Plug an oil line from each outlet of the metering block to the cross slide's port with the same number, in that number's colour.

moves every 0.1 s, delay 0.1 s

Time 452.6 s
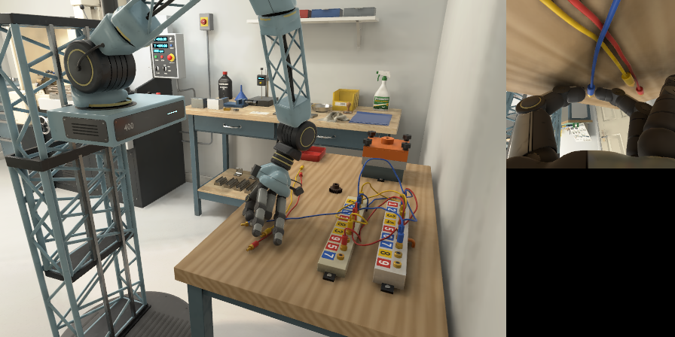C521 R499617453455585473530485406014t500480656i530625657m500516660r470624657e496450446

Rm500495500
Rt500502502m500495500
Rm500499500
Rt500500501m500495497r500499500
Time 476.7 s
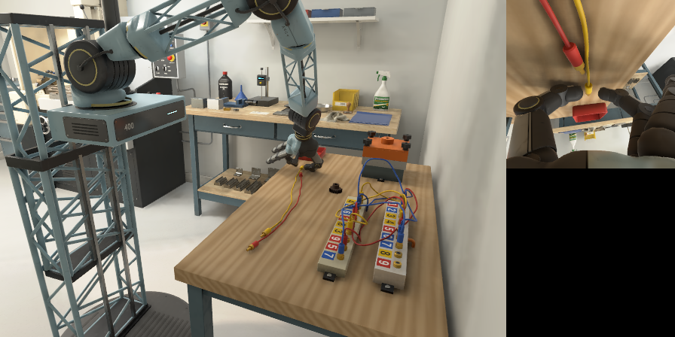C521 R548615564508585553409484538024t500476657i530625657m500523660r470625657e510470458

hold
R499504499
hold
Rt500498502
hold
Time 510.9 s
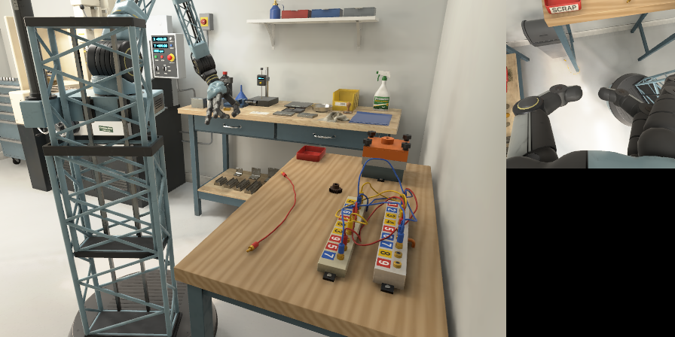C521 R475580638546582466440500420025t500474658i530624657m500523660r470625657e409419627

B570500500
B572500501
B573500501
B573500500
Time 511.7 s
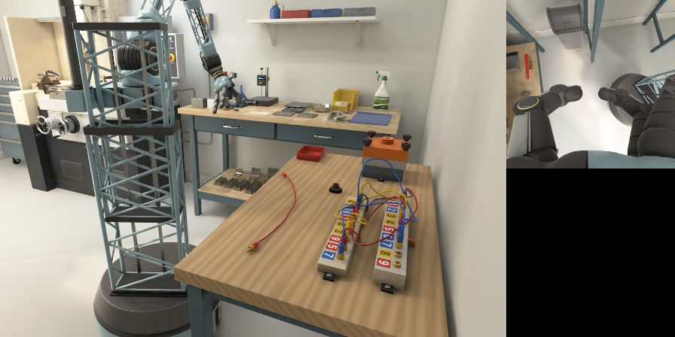C521 R476580701546582466440500420025t500474658i530624657m500523660r470625657e410419688

B562500500
B558500500
B554500500
B548500500
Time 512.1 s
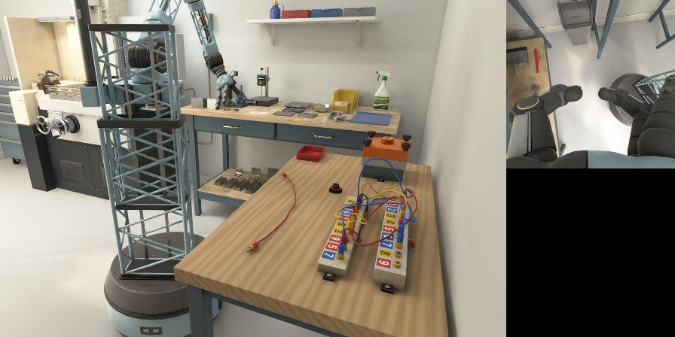C521 R476580731546582466440500420025t500474658i530624657m500523660r470625657e410419721

B542500500
B536500500
B530500500
B523500500
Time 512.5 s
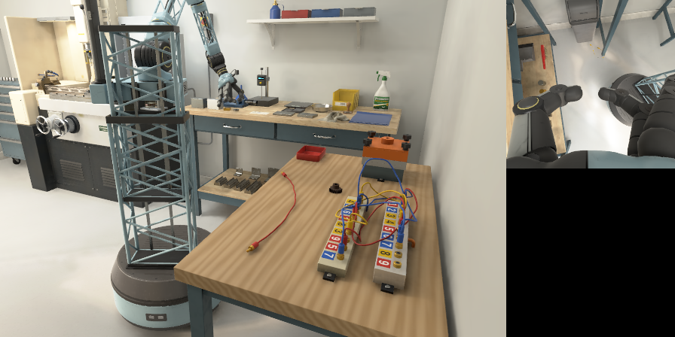C521 R477580748546582466440500420025t500474658i530624657m500523660r470625657e410419738

B516500500
B509500500
hold
hold
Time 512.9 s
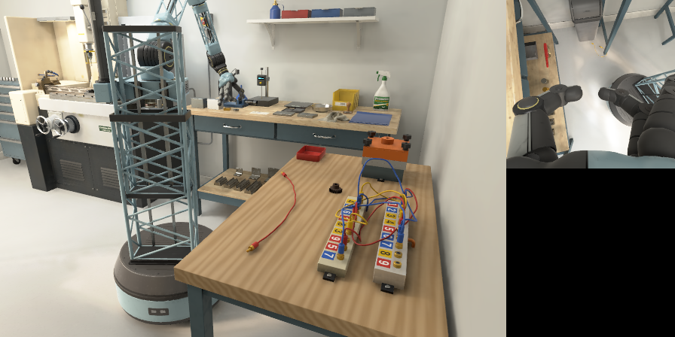C521 R477580754546582466440500420025t500474658i530624657m500523660r470625657e410419742

hold
hold
hold
hold
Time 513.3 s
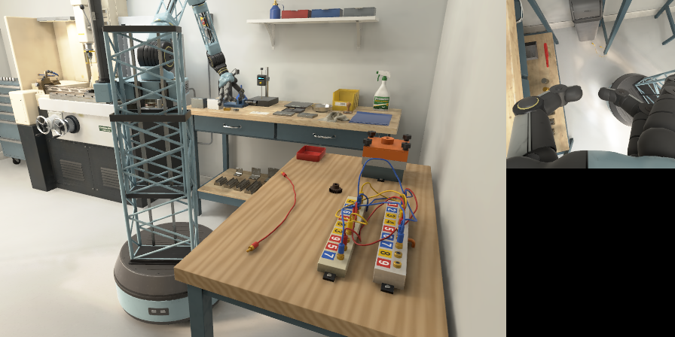C521 R477580754546582466440500420025t500474658i530624657m500523660r470625657e410419742

R505501494501496501500
R511503488501492503500
R516503482502488504500
R518503480503485505500
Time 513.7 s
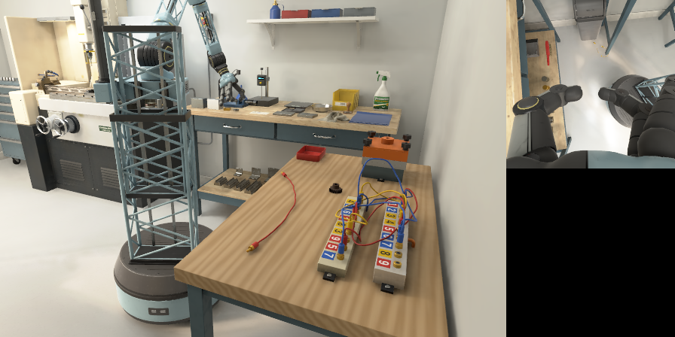C521 R479581752546583469445500417025t500474658i530624657m500523660r470625657e412418741

R516504480503484506500
R516504482502483506500
R515503484501483506500
R513503485501483506500
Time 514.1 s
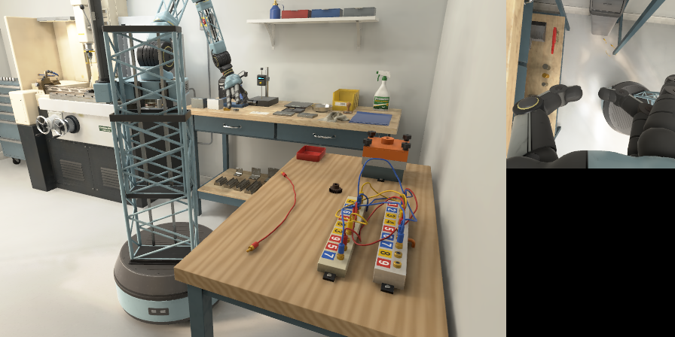C521 R486583744545588483466499406025t500474658i530625657m500523660r470625657e415415735

R511503487501485505500
R509502489501488504500
R508502491500489504500e513498491
R509502491500488504500e525495479
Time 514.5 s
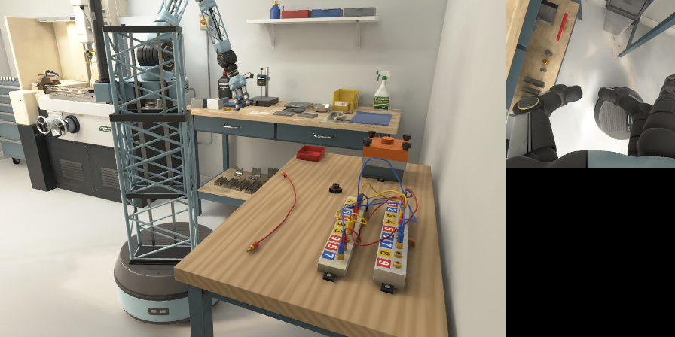C521 R491584739540591494488498401025t500474658i530625657m500523660r470625657e417415734

R511502489500487505500
R510503489500486506500
R510502489500484506500
R512502488499483506500
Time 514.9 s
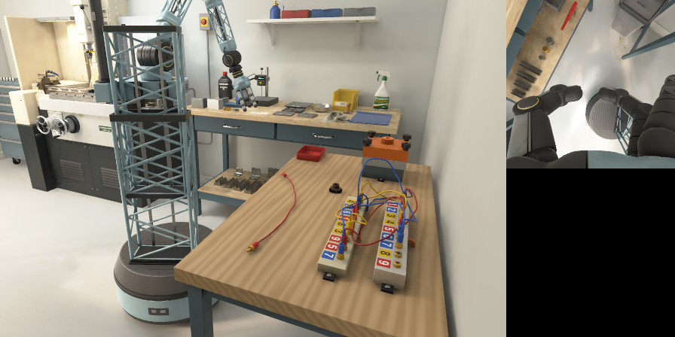C521 R495586734534594500508497400025t500474658i530625657m500523660r470625657e429413725

R513503488498483506500
R512504490498483506500
R511504489498483506500
R512503488497483506500e515504492
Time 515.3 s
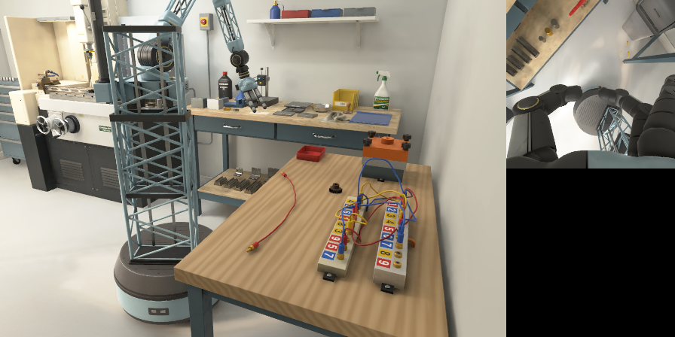C521 R501587729524597506537496407025t500474658i530625657m500523660r470625657e440414716

R511503490497483506500e514505496
R511504490496483505500e512507500
R511504489496483505500e511507502
R511504489496483504500
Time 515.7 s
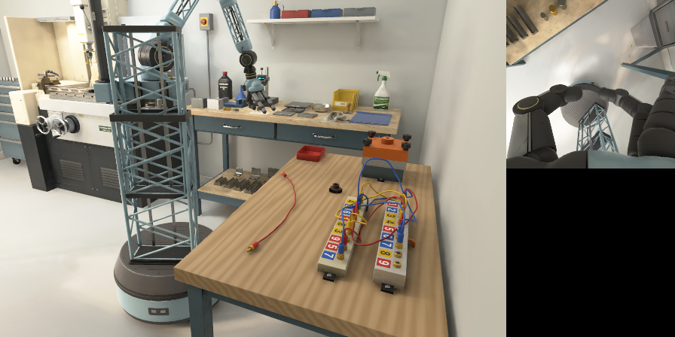C521 R505589724515599505560495420025t500474658i530625657m500523660r470625657e446417715

R510504489495483504500
R510504490495483504500
R511504491495483504500
R511504489494484503500
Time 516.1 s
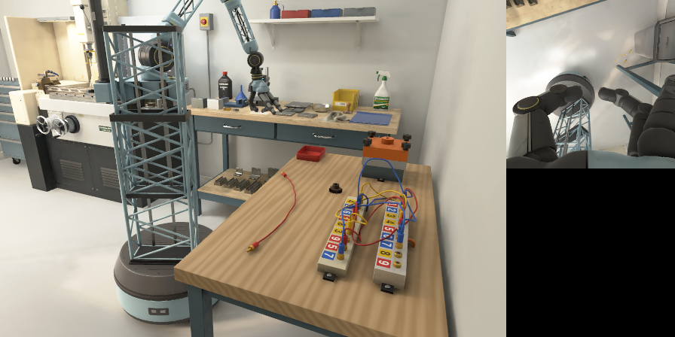C521 R510591719507600501579495439025t500474658i530625657m500523660r470625657e450420717

R511504490494483502500
R509505491494483502500
R510505490494483502500
R511505490494483502500
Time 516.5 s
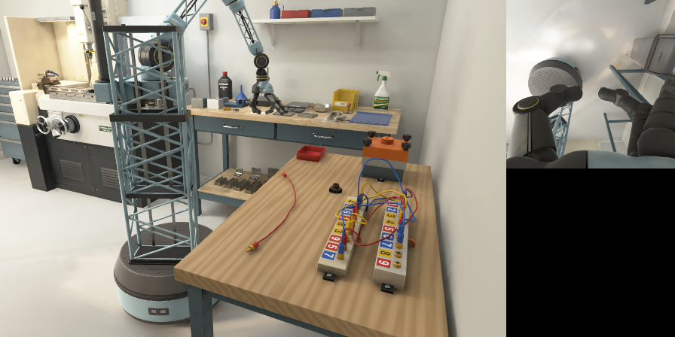C521 R514592715504600495591494459025t500474658i530625657m500523660r470625657e452423719

R510505489494483501500
R510505489494483500500
R511504490493483500500
R510505490493483500500
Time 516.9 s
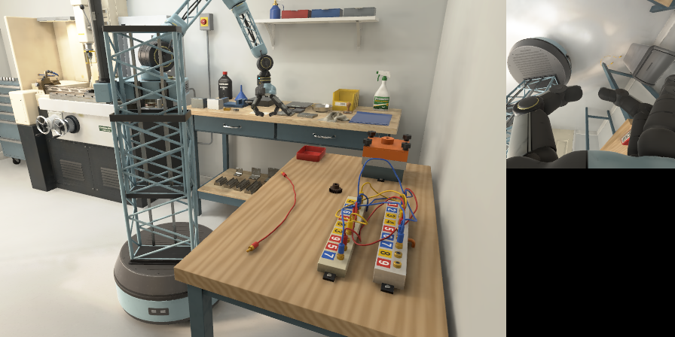C521 R518595710505599487599493484025t500474658i530625657m500523660r470625657e455427721

R510506489493483499500
R510506488494483498500
R511507488494483498500
R511507487494483498500
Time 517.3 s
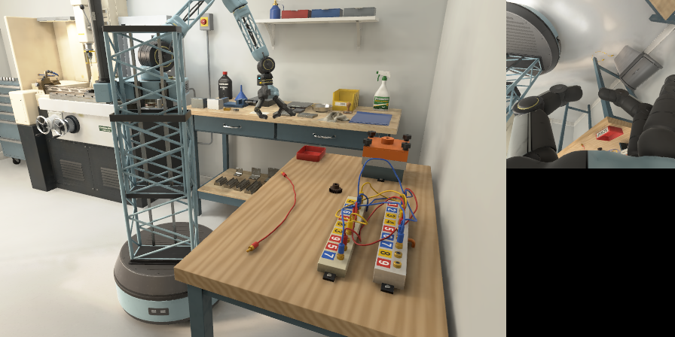C521 R523597705510597479599492511025t500474658i530625657m500523660r470625657e457430725

R512507487494483498500
R512507486494483497500
R513508485494483496500
R514509485494483496500
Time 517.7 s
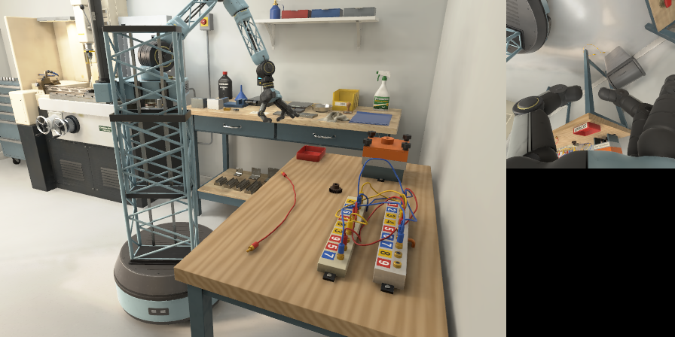C521 R530601699521594474591491540025t500474658i530625657m500523660r470625657e459435729

R515510483495484496500
R514510483496486496500
R512509485497488496500
R509506489497492497500
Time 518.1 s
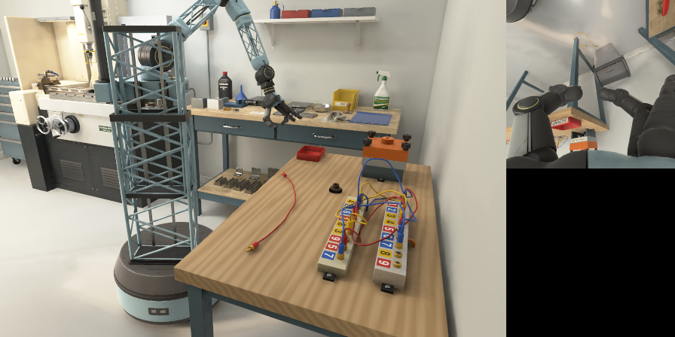C521 R535604692530592474581490558025t500474658i530625657m500523660r470625657e462440731

R505503495
R501501499
hold
hold
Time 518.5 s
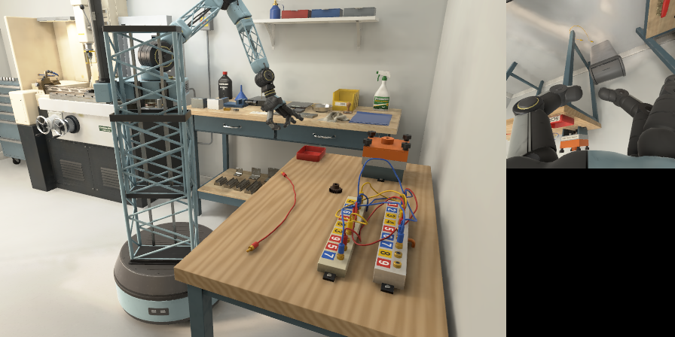C521 R538606689535590474576490564025t500474658i530625657m500523660r470625657e463443733

hold
R500501500
R500505500e501504497
R500510500e501510497
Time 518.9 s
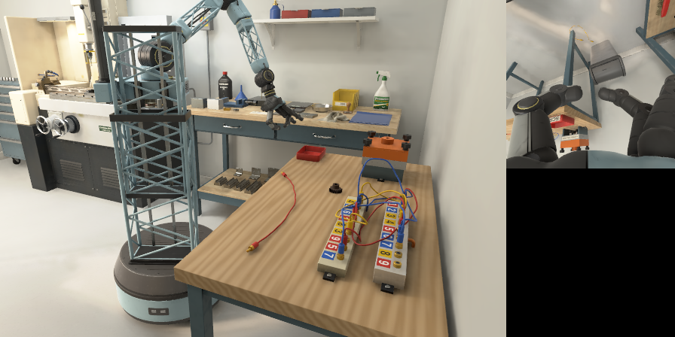C521 R538607690535590474576490564025t500474658i530625657m500523660r470625657e464443732

R500516500e500515498
R500521500e501520499
R500526500e502525501
R500526500e502525502
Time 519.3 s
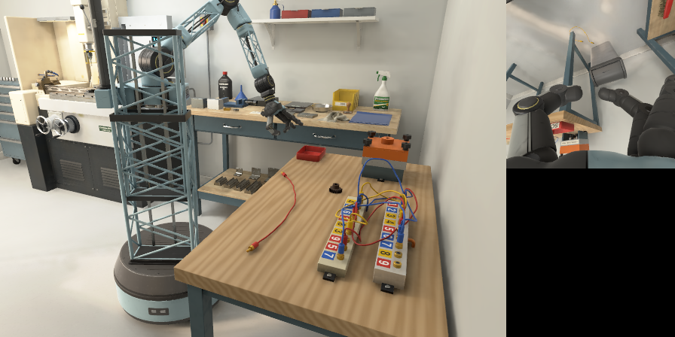C521 R538616689535590473576490564025t500474658i530625657m500523660r470625657e464452732

R500524500e501524501
R500522500e500522500
R499523499e500522500
R499522500e500522500
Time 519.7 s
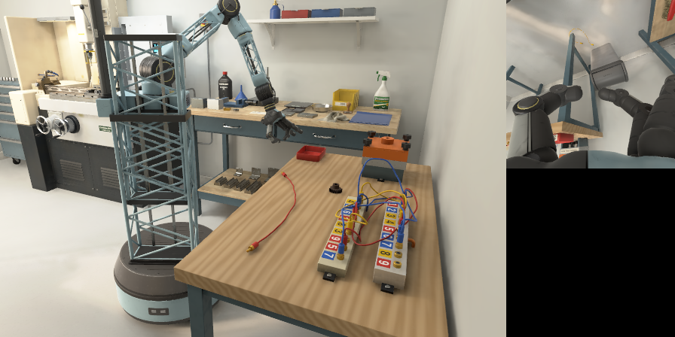C521 R538627689535590473576490564025t500474658i530625657m500523660r470625657e464463733

R500521500e500521499
R500520500e500520499
R500521500e500520499
R500521500e500521500
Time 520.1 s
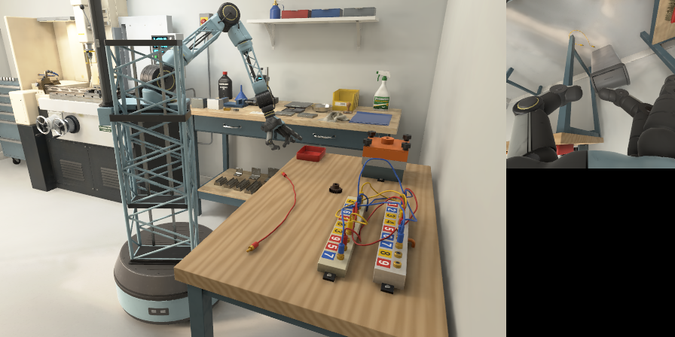C521 R538636690535590473576490564025t500474658i530625657m500523660r470625657e464472732

R500521500e500522500
R500522500e500522500
R500522500e500522500
R500520500e500520499
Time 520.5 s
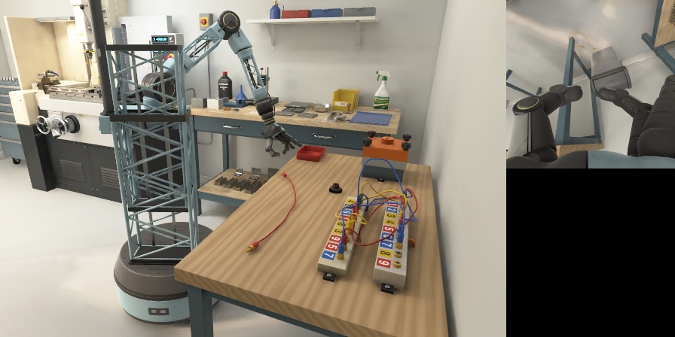C521 R538646690535590473576490564025t500474658i530625657m500523660r470625657e464482732

R499517500e499516496
R499512499e499511493
R500505499e497508500
Re498504504
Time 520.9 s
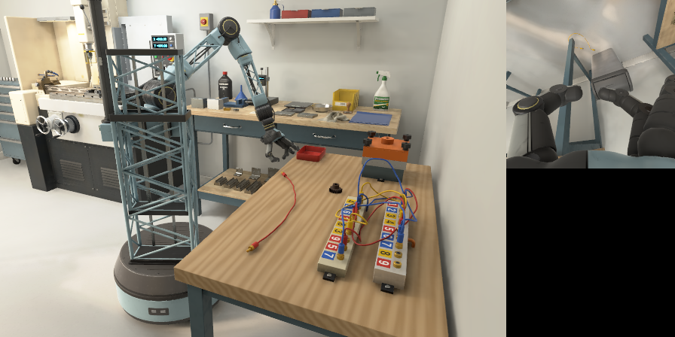C521 R538651689535590473576489564025t500474658i530625657m500523660r470625657e464487731

Re499502504
hold
R500501500
hold
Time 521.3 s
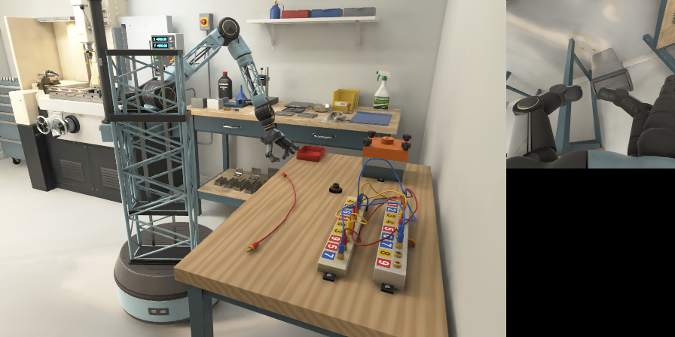C521 R538651689535590473576490564025t500474658i530625657m500523660r470625657e464487732

R500501501
R499500502 B500500499
R499500501 B500500498
R500500501500499500500 B500500497
R500500502 B500500497
